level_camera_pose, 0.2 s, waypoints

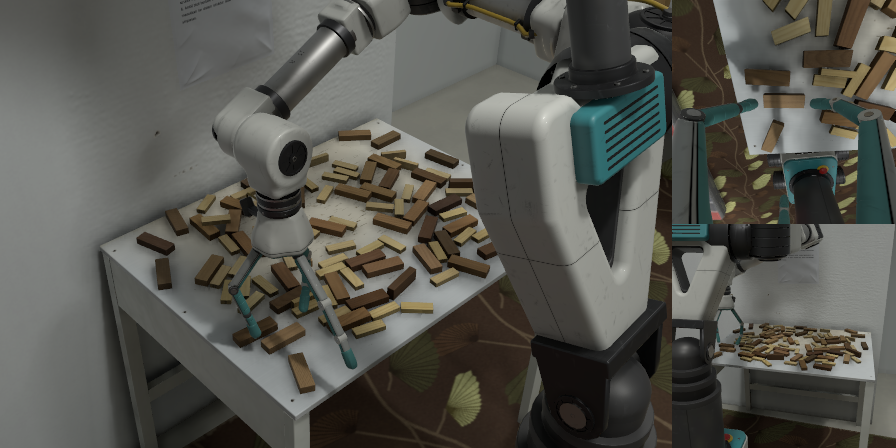R -60 836 901, 5 100 -6, 98 -4 17, 145, tips 0 -49 200, 43 25 200, -119 69 177. Base. Camera 881, 1 59 81, 100 -1 0
R485709475505600494598496517145t500500500i500500500m500500500 B500500500

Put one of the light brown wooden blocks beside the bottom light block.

R485716475504600494599497516145m501499501
